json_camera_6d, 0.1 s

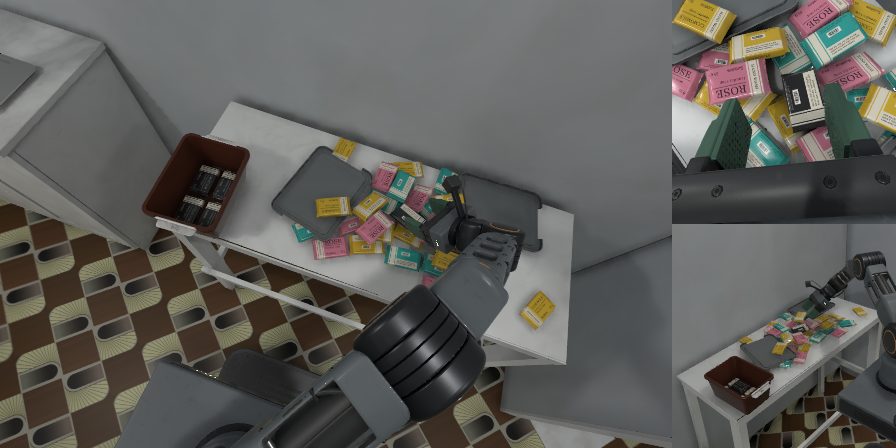R 192 -18 745, -49 -30 82, 77 -59 24, 63. Camera 790, 8 -40 -91
{"arm": {"position": [0.192, -0.018, 0.745], "rotation": [-0.408, -0.751, -0.519, 0.773, -0.587, 0.242], "gripper": 0.063}}

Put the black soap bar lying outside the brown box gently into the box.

{"arm": {"position": [0.194, -0.025, 0.768], "rotation": [-0.457, -0.709, -0.537, 0.733, -0.642, 0.225], "gripper": 0.063}}
